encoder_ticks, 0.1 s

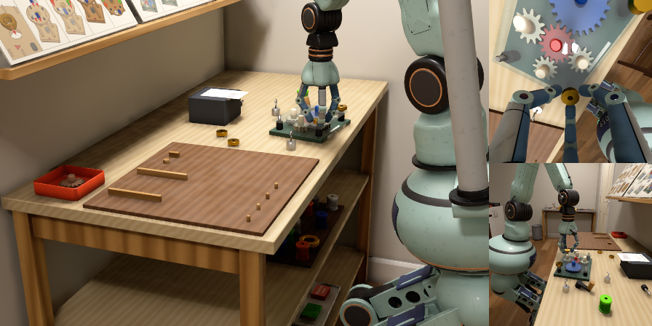R joints 33 4 133 10 35 148, 260 -179 60, -1 0 -100, -99 16 1, 31, tips 0 -24 147, 19 12 147, -20 12 147. Torso joints 155. Base. Camera -100 1387 554, 32 -88 -36, -94 -33 -1
2423,2092,3556,2166,2443,3734,31,0,-24,147,19,12,147,-20,12,147,155,0,0,2048

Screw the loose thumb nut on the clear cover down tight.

2422,2091,3557,2164,2441,3430,36,0,-26,147,22,13,147,-23,13,147,155,0,0,2048
